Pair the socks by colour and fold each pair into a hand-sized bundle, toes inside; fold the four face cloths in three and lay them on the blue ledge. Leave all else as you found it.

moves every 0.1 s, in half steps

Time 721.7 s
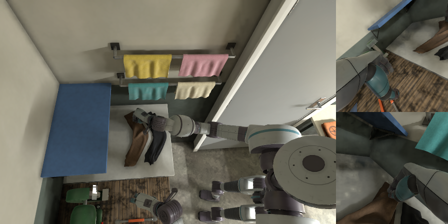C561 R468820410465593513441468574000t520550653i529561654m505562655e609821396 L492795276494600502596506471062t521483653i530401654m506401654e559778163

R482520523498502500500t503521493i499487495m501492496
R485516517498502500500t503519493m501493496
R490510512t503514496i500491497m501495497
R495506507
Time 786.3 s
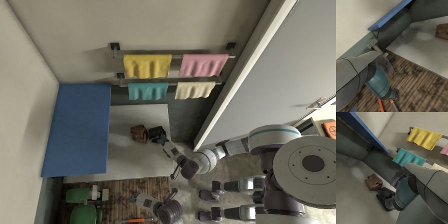C561 R517805358465579550454439565049t521523653i530593655m506593654e630838367 L492795276494600502596506471062t521483653i530401654m506401654e559778163

R529448481507490507500e518504489
R526450486507490505500e521506480
R523456490507492505500e514504489
R517468495507494503500e508502501
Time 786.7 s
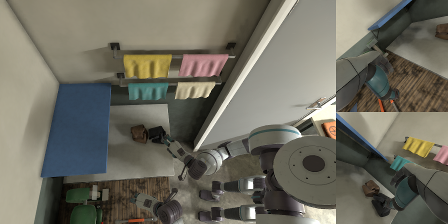C561 R522795355458575551452434558049t521523653i530593655m506593654e634839365 L492795275494600502596506471062t521483653i530401654m506401654e559778163

R512476500505496503500
R506486501
R502498500500498500500
hold
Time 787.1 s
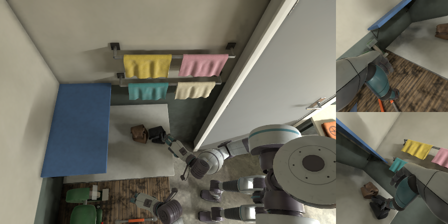C561 R523793355457574551452433557049t521523653i530593655m506593654e635839366 L492795276494600502596506471062t521483653i530401654m506401654e559778163

hold
hold
B498501494
B495503483
B492506470
